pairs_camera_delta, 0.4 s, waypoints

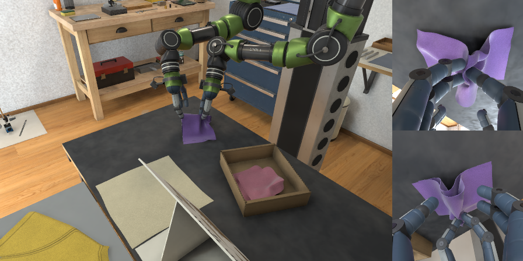R -51 -79 1024, 23 77 59, 7 -62 78, 53, tips 0 -35 146, 12 35 147, -12 34 147. L 30 -65 1047, -21 75 62, -7 62 -78, 0, tips 0 20 143, 12 2 144, -12 5 144. Base. Camera 617, 1 -82 -58

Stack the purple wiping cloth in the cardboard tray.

R: position x=+11 y=+34 z=+20 rotation rx=-1.4 ry=+0.5 rz=+0.0 grip=-1 thumb thumb_x=+0 thumb_y=+0 thumb_z=+0 index index_x=+0 index_y=-1 index_z=+0 middle middle_x=+0 middle_y=+0 middle_z=+0 | L: position x=+1 y=+1 z=+1 rotation rx=+0.1 ry=-0.7 rz=+1.2 thumb thumb_x=+0 thumb_y=-16 thumb_z=-6 index index_x=+0 index_y=+10 index_z=-5 middle middle_x=+0 middle_y=+10 middle_z=-6 | base forward=+0 left=+0 turn_left=+0.0
